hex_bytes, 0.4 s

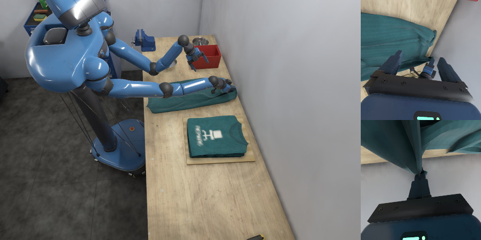R 409 1035 1031, 77 56 30, -36 0 93, 2. L 170 928 1145, 58 81 -4, 80 -56 23, 92. Base. Camera 1991, 2 81 58, 100 -3 0

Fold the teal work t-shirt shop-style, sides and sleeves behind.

8938C38B17E78017F0FFF80080080080080080005B800800800
